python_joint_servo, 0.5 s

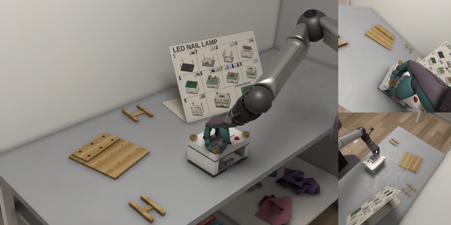R joints 19 90 65 116 41 -75 -73, 456 231 108, 0 0 -100, 100 8 0, 18, tips 15 30 124, 24 63 126, 6 63 125, -10 43 56, -22 41 51. Torso joints 813. Base. Camera -275 1162 891, 62 -61 -49, -69 -73 3
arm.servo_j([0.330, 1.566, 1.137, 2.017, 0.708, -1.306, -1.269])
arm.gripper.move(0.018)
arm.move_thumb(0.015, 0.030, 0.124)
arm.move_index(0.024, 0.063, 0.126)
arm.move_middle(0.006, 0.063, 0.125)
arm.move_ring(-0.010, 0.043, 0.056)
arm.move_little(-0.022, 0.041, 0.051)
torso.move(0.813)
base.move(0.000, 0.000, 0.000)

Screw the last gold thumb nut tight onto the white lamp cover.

arm.servo_j([0.448, 1.344, 0.969, 1.976, 0.819, -0.472, -2.016])
arm.gripper.move(0.024)
arm.move_thumb(0.015, 0.027, 0.124)
arm.move_index(0.024, 0.066, 0.126)
arm.move_middle(0.006, 0.066, 0.125)
arm.move_ring(-0.010, 0.044, 0.055)
arm.move_little(-0.021, 0.041, 0.051)
torso.move(0.815)
